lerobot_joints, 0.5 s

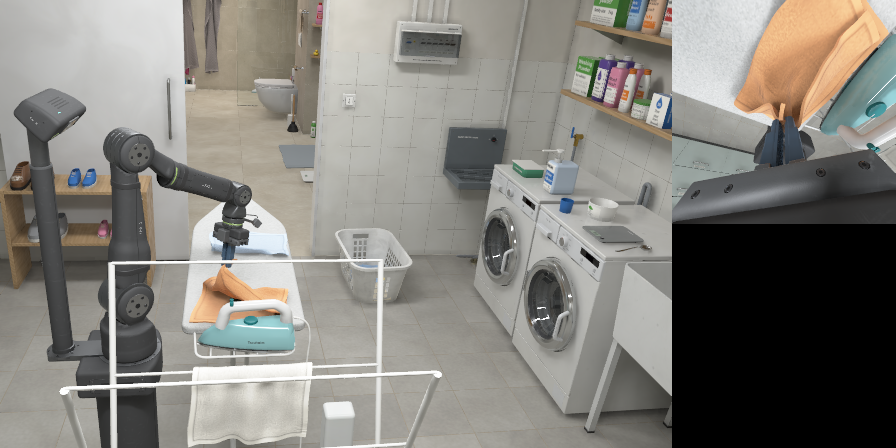R joints -37 9 106 -3 77 -7, 296 195 1023, -14 -17 -98, 71 -71 2, 6. Camera 296 -1569 1928, 17 90 -39, 98 -16 7
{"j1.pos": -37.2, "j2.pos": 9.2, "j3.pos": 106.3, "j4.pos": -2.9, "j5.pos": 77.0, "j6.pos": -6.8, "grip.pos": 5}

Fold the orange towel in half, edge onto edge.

{"j1.pos": -33.4, "j2.pos": -1.9, "j3.pos": 127.9, "j4.pos": 0.3, "j5.pos": 54.4, "j6.pos": -7.1, "grip.pos": 4}
